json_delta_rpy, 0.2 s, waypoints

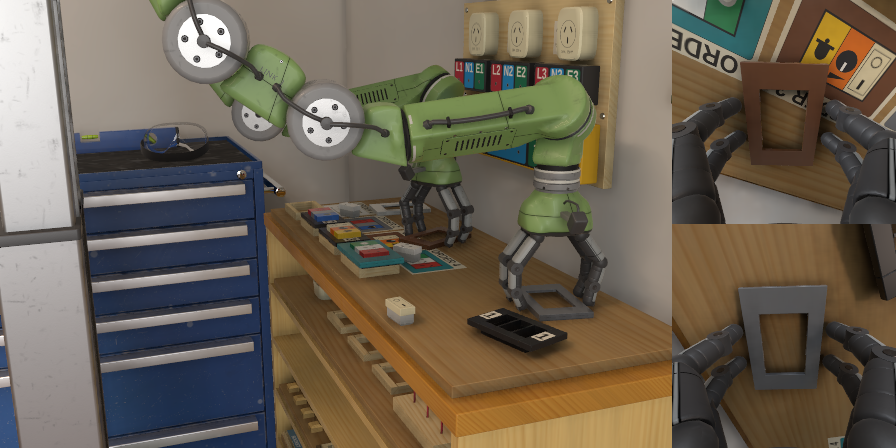R 549 -308 30, 0 0 -100, -98 20 0, 78, tips 18 -47 147, 18 48 146, -18 49 147, -18 -48 147. L 540 51 30, 0 0 -100, -41 91 0, 80, tips 18 47 147, 18 -48 147, -18 -48 147, -18 48 147. Base. Camera -22 -1155 391, 29 92 -25, 95 -30 -2

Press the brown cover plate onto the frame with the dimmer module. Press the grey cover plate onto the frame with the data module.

{"right": {"position": {"x": 0.2, "y": 0.5, "z": -1.9}, "rotation": {"roll": -0.1, "pitch": -0.1, "yaw": 0.0}, "grip": 0.56, "thumb": {"thumb_x": 0.0, "thumb_y": 3.1, "thumb_z": 0.0}, "index": {"index_x": 0.0, "index_y": -5.0, "index_z": 0.0}, "middle": {"middle_x": 0.0, "middle_y": -5.0, "middle_z": 0.0}, "ring": {"ring_x": 0.0, "ring_y": 5.0, "ring_z": 0.0}}, "left": {"position": {"x": 0.1, "y": 0.0, "z": -1.8}, "rotation": {"roll": 0.0, "pitch": -0.1, "yaw": 0.0}, "grip": 0.58, "thumb": {"thumb_x": 0.0, "thumb_y": -2.7, "thumb_z": 0.0}, "index": {"index_x": 0.0, "index_y": 5.0, "index_z": 0.0}, "middle": {"middle_x": 0.0, "middle_y": 5.0, "middle_z": 0.0}, "ring": {"ring_x": 0.0, "ring_y": -4.0, "ring_z": 0.0}}, "base": {"forward": 0.1, "left": 0.0, "turn_left": 0.0}}
